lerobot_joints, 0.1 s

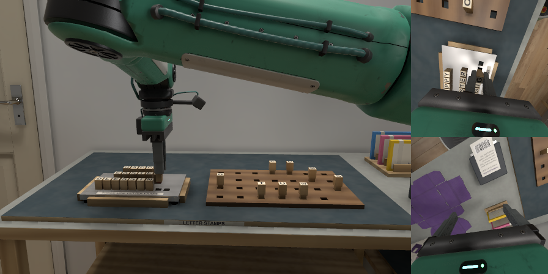R joints 106 8 -87 81 -75 97 -106, 574 64 246, 0 0 -100, 0 100 0, 110. L joints 55 113 -69 97 102 -76 89, 311 739 89, 1 -1 -100, -97 -24 -1, 16. Torso joints 576. Base. Camera -357 418 320, 93 30 -22, 30 -95 -1
{"right_j1.pos": 105.9, "right_j2.pos": 8.0, "right_j3.pos": -87.4, "right_j4.pos": 81.1, "right_j5.pos": -75.1, "right_j6.pos": 97.0, "right_j7.pos": -105.7, "right_grip.pos": 100, "left_j1.pos": 54.6, "left_j2.pos": 112.8, "left_j3.pos": -69.1, "left_j4.pos": 96.7, "left_j5.pos": 102.5, "left_j6.pos": -75.7, "left_j7.pos": 88.8, "left_grip.pos": 14, "t1.pos": 576.0, "forward.pos": 0.0, "left.pos": 0.0, "turn_left.pos": 0.0}

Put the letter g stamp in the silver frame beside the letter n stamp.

{"right_j1.pos": 105.9, "right_j2.pos": 8.1, "right_j3.pos": -87.4, "right_j4.pos": 81.1, "right_j5.pos": -75.1, "right_j6.pos": 97.0, "right_j7.pos": -105.7, "right_grip.pos": 100, "left_j1.pos": 54.2, "left_j2.pos": 112.7, "left_j3.pos": -70.4, "left_j4.pos": 96.4, "left_j5.pos": 102.2, "left_j6.pos": -74.2, "left_j7.pos": 88.4, "left_grip.pos": 0, "t1.pos": 576.0, "forward.pos": -0.1, "left.pos": 0.0, "turn_left.pos": 0.0}
